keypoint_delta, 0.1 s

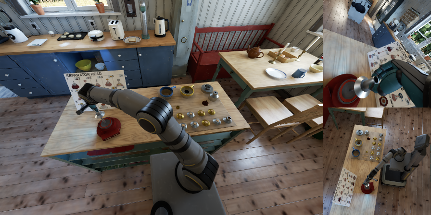R -382 500 376, 1 100 0, -77 1 64, 13, tips 12 26 104, 20 52 105, 5 51 105. Base. Head -8 52. Camera 725, 0 79 62, 100 0 0

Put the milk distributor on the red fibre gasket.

R494502497488499509508499493t502520493i498489496m500492496 B500500500
